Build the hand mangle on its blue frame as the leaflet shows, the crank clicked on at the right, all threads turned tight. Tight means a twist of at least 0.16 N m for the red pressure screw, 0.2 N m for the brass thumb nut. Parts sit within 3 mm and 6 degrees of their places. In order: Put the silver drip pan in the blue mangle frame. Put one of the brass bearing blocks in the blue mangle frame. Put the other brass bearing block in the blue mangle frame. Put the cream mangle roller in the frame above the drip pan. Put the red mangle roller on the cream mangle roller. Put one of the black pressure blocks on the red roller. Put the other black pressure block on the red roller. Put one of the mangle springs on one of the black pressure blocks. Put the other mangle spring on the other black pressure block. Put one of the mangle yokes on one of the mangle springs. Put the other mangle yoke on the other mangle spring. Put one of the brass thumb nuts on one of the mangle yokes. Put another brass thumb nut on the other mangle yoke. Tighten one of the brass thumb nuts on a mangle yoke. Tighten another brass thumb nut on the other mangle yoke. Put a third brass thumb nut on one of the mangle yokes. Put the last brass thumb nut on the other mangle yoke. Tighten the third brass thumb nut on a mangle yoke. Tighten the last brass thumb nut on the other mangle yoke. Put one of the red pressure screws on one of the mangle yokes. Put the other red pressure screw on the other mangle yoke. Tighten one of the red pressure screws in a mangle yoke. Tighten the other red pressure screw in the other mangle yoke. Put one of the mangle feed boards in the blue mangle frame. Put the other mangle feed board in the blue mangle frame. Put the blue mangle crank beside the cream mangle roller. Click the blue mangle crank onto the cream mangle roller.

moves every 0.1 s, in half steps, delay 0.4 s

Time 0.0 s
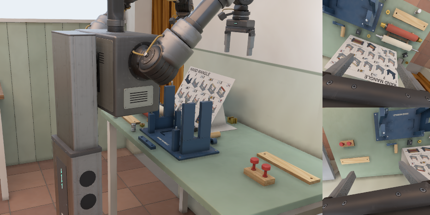C515 R577539600500600500445500583110e559469539 L528547698500600500444500583110e464474690

hold
R500496500 L500496500
R500484500e500484500 L500484500e500484500
R500468500e502468499 L500468500e500468500
R499454498e500456500 L499454498e500456500
R499446498e494452502 L497446499e501452496
R498448501e494452502 L498446501e501452496
R498454501e498456501 L500454500e499456498
R500458500e500458500 L500458500e502458499
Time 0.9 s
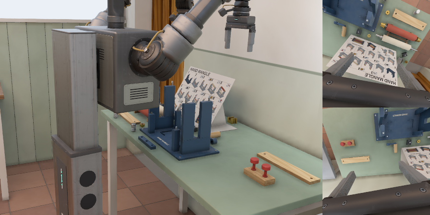C515 R577531600500600500445500583110e559463539 L528540698500600500444500583110e464469690

R502458499e500458500 L500460500e500458500
R500458500e500458500 L500460500e500458500
R498458501e500458500 L500458500e500458500
R498460501e502458499 L499458498e501458502
R500464500e506460498 L499464498e499460504
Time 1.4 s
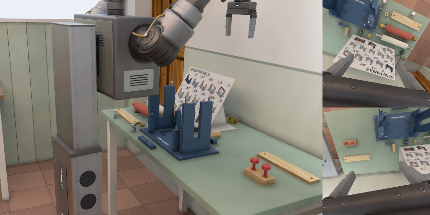C515 R577519600500600500445500583110e558451539 L528528699500600500444500583110e464457689

R500474500e508468497 L500476500e501468508
hold
hold
hold
hold
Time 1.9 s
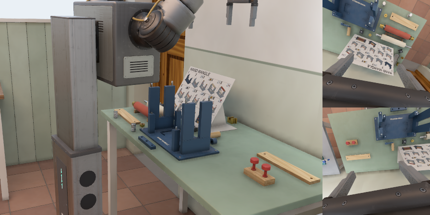C515 R577511600500600500445500583110e559441539 L528519698500600500444500583110e464446690

R499498498
R499502496 L496500501
R501514491500498500500e501500489 L486510509
R502532482500494500500e505502477 L473526520500498500460
R503558465500488500500e524516460 L451550536500494500460
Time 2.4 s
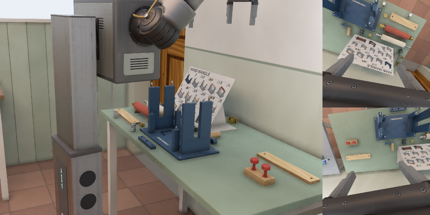C515 R577511600500600500445500583110e559440539 L528519698500600500444500583110e464446691

R503580448500482500500e543532445 L433570550500492500460
R505594435500478500500e548544437 L423584558500492500465
R507598428500476500500e547548433 L421590559500492500500
R510598423500476500500e543552435 L420590557500492500500
R509598421500474500500e547566433 L420590557500492500500e431572564
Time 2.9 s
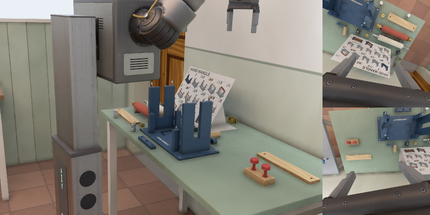C515 R578522593500600499438501578110e564444531 L518529706500600500441500581083e456451700

R507600422501474502500e549578433 L419592559500492500500
R507598428500476500500 L420592561500492500500
R506592439500480500500 L419592559500492500500e430578543
R504580450500484500500e524562460 L419590559500492500500e430582537
R504552467500490500500e519552470 L424580556500492500500e437570526
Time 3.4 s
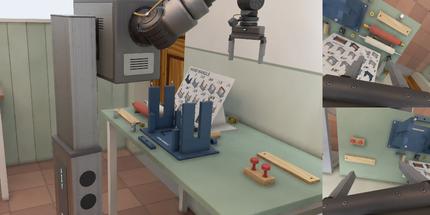C515 R580552571500600500420500560110e577460513 L495556723500600500435500576062e437467717

R502530480499494498500e513536483 L434568548502492499500e445564519
R501512491 L454546533e462546511
L473526520e480526505
L488510508501498502500
hold
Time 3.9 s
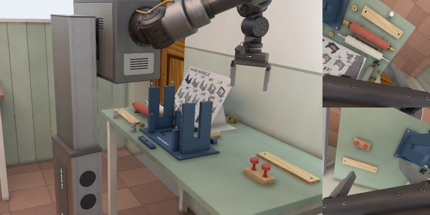C515 R581567561500600500414500551110e583475504 L476577737500600500430501571062e420487726

L502498499500500500500
hold
hold
B499500501
B496500510
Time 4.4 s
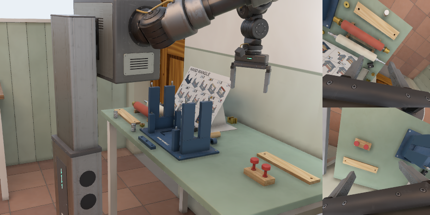C515 R581567561500600500414501551110e583475504 L473579739500600500429500571062e417490726

B491500525
R496498501 L496498499 B485499542
R492496503 L489500499 B479499555
B475499564
B473498569
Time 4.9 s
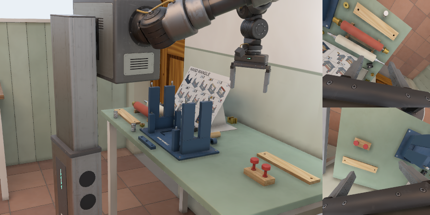C515 R581568564500600500412500548110e584475507 L467579739500600500427500568062e411490724

R499500498 B473498570
L501498497 B475498565
B479499554
B483499542
L505500502 B489500528
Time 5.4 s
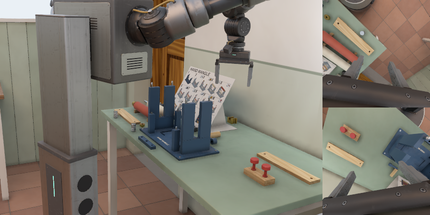C515 R566567589501600500403501524110e585475533 L411579728500600500412500547062e366490703

R504502499 L507500502 B496500514
R506502498 L510500503 B505500509
B515500518
R504502505 L503500503 B526501533
L496504506 B535501546
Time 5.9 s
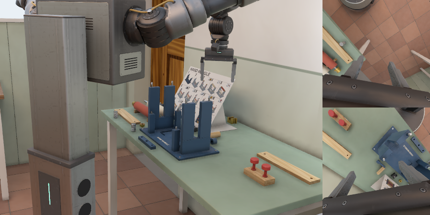C515 R558567598501600500401501513110e583475547 L389579719501600500407501537062e342490686

B544502556
R496500508 B551503566
B555504572
L500500500 B558504574
B559504573
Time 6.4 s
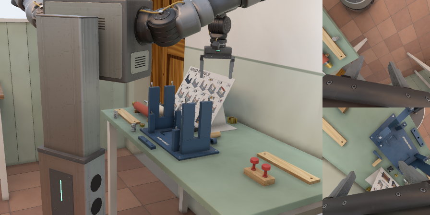C515 R559567627501600500400501500110e590475580 L375579725500600500403500525062e334490686

B558504572
B555504570
B549503562
B542502553
L501498496 B533502542
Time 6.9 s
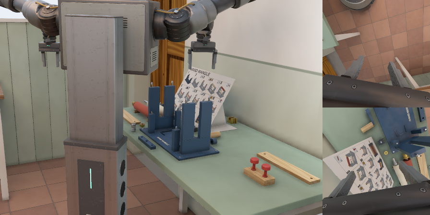C515 R548567687500600500404500473110e591475650 L344579731500600500400500497062e314490681

L502496495 B524501530
R504496492 B513501515
R506498492 L504496499 B504500502
B500500493
B500500485
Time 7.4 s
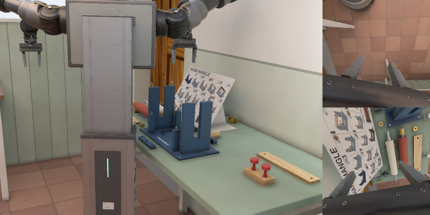C515 R531567725501600500410501455110e580475696 L323579730500600500402500479062e303490676

B501500477
L501502504 B501500468
B501500460
R502500499 B502500452
L504496499 B502500446
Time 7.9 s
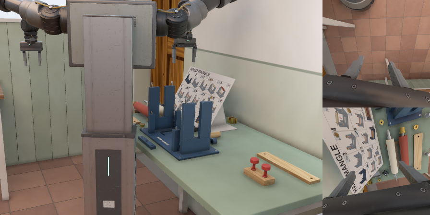C515 R535567722501600500409501458110e583475692 L327579735500600500402500482062e305490682

R503500497 B502500439
B503500434
R502500499 B503500429
L503500501 B503500426
B503500422
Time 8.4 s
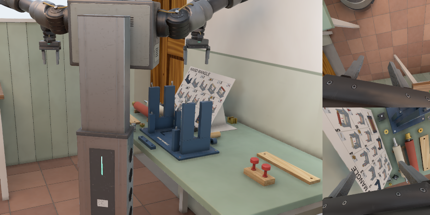C515 R552567706501600500403501476110e594475667 L351579757500600500400500500062e320490709

B503500419
B503500416
B504500415
B504500415
B503500416
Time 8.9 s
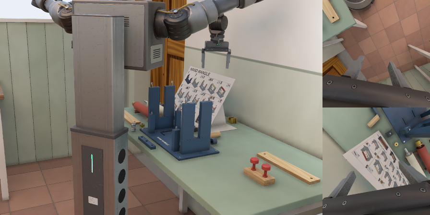C515 R575567672501600500400501507110e602475627 L399579783500600500405500531062e350490744

B503500417
B503500419
B503500423
B503500427
B503500432
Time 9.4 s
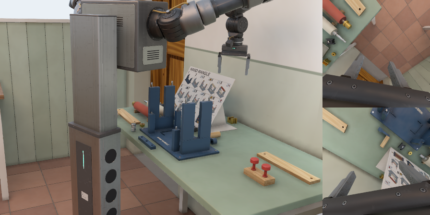C515 R585567637500600500406500534110e597475581 L447579793500600500417500557062e394490770

B503500437
L498500501 B503500443
B502500449
L498500501 B502500458
R499500503 B502500465
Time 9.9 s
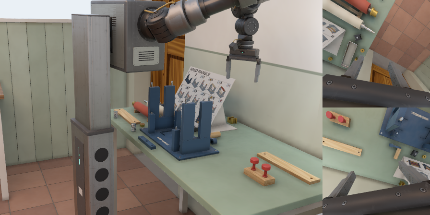C515 R585567600500600500420500559110e583475546 L496579788500600500437500578062e435490781

L496500501 B501500472
B501501480
B501501489
R499498503 L496500501
hold
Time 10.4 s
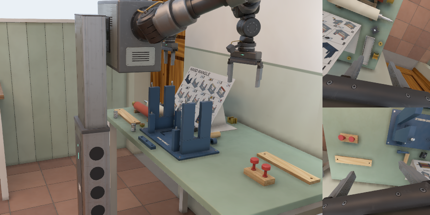C515 R581567584500600500428500569110e570475528 L518579782500600500447500585062e460490783

hold
hold
hold
hold
L501518497 B500500500
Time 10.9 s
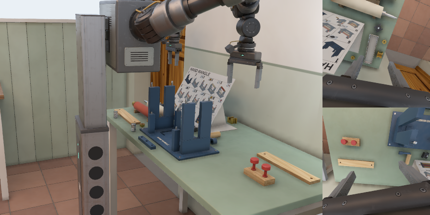C515 R581567582500600500429501571110e569475526 L521579781500600500449500586062e463490783

L501542497
L505576496e517546507
L509604495500502500500e524574509
L510628492e526588508
L510634492e535584498
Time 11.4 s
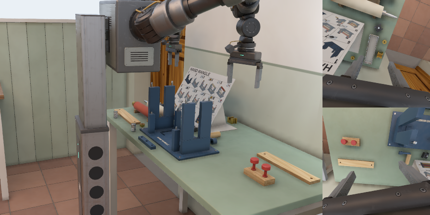C515 R581567581500600500429501571110e569475526 L521583780500600500449500586062e464492783

L509626490e534578495
L508610491501502497500e525572493
L504576494
L503548497
L502520499
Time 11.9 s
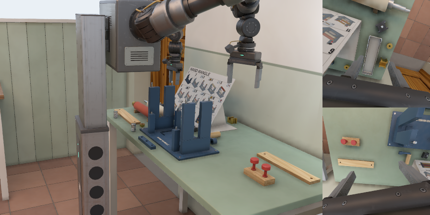C515 R581567582500600500429501571110e569476526 L524617778499600500450500587062e473512784

L500506500500500500500
hold
hold
L515502506
L532508512
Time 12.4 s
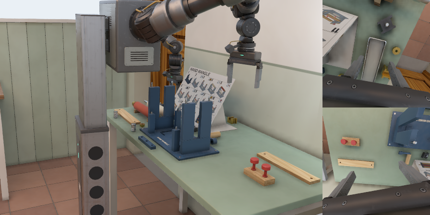C515 R581567582500600500429501571110e569475526 L524626778500600500451500587062e475520783

L549524519
L556540523
L544560517
L523568507
L505558502
L499538503499502498481
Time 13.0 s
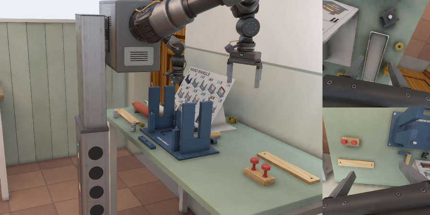C515 R580567582500600500429501571110e569475526 L531630781500600500451500587062e485524779

L498518501
hold
hold
hold
hold
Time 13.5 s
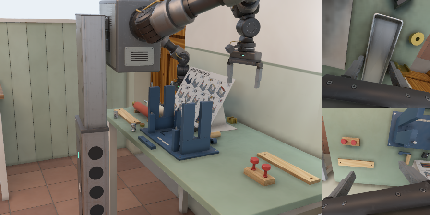C515 R581567582500600500429501571110e569475526 L536643783500600499451501587062e490533775

hold
L500500500
hold
L500502500
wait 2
L500484500e499480504
L500462500
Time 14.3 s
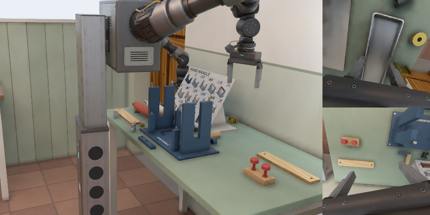C515 R581567581500600500429501571110e569475526 L536644782500600499451501587056e490533775

L500426500
L500396500
L500376500
L500370500e472422516
L500366500
L500368500
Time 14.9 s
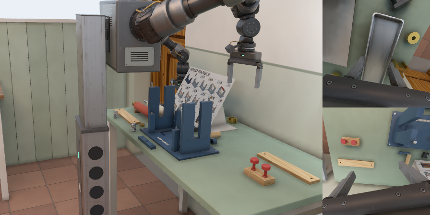C515 R581567582500600500429501571110e569475526 L536630782501600499451501587056e487523778

L499366498
L497368492501502502500e486424496
L498376475501508502500e490416491
L497386454501514502500e493416486
L494408426500524500500e495430485
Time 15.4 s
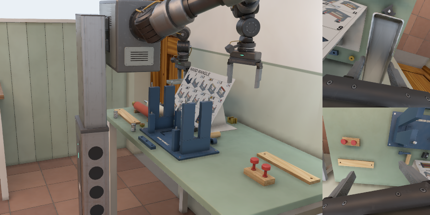C515 R581567582500600500429501571110e569475526 L536596782501600500451501587056e479505782

L490436402500530500500e500436481
L488464384498538501500e514448478
L488482371499542503500
L488494367499544503500
L488500367498542501500
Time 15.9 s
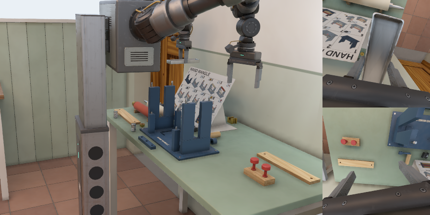C515 R581567582500600500429501571110e569475526 L535571771501600500463500593056e476485778

L488500365498544501500e560478465
L486498365498544501500e570472453
L486498365498544501500e579472441
L488498365498544501500e586476430
L488500365498544501500e592478416
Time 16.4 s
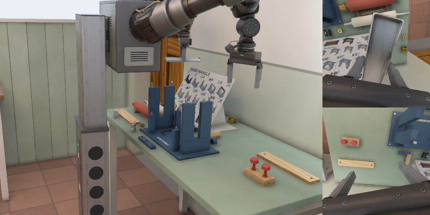C515 R581567582500600499429501571110e569475526 L531568734500600500504500600056e488478771

L488500365498544501500e590480406
L485500364498544501500e588482392
L486498365498542501500e581484384
L485498364498544501500e575486373
L486500365498544501500e563488369
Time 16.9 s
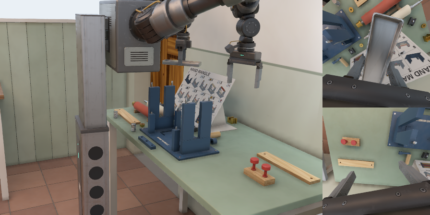C515 R581567582500600499429501571110e569475526 L528568699500600500542500591056e510471751

L486506367500542500500e555498365
L488514371500542500500e550516367
L487534382498538501500e549542378
L490558398498532501500
L494588426497524499500
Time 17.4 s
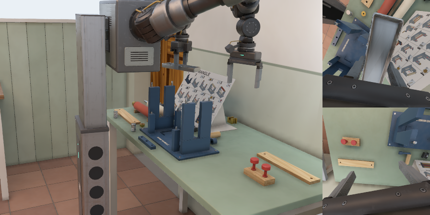C515 R581567582500600499429501571110e569475526 L525568668500600500571500570056e529468718

L496610451499516498500
L498622475499508498500
L500628494e526634483
L501630502e520650504
Re500500500 L499632504500500500500e508654510
